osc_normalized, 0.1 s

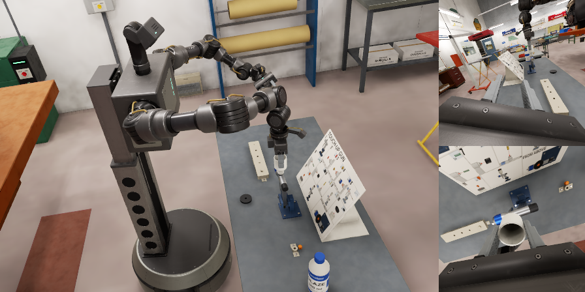R 563 -224 964, 0 0 -100, 2 -100 0, 49. L 570 308 968, 27 -96 1, -85 -24 -47, 41. Base. Camera 482 -1408 1967, -10 79 -61, 99 3 -12

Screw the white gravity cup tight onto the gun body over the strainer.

[0.000, 0.000, 0.000, 0.000, 0.000, 0.000, 0.23, 0.000, 0.000, 0.000, 0.000, 0.000, 0.000, 0.26, 0.000, 0.000, 0.000]
